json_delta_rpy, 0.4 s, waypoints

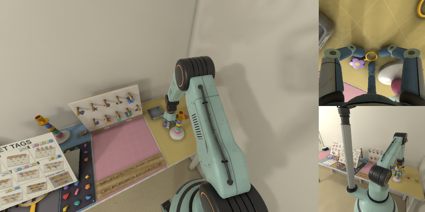R 483 -114 803, -1 0 -100, -95 -32 1, 34, tips 0 -25 132, 22 12 133, -22 12 133. Base. Head -25 47. Camera 42 176 1562, 62 -29 -73, -42 -91 0

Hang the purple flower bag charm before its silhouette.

{"arm": {"position": {"x": 0.3, "y": -0.2, "z": 0.4}, "rotation": {"roll": 0.0, "pitch": -0.1, "yaw": 0.0}, "grip": 0.16, "thumb": {"thumb_x": 0.0, "thumb_y": 5.0, "thumb_z": 1.0}, "index": {"index_x": -5.7, "index_y": -3.3, "index_z": 0.1}, "middle": {"middle_x": 5.0, "middle_y": -2.0, "middle_z": 0.0}}, "base": {"forward": 0.0, "left": 0.2, "turn_left": 0.0}}
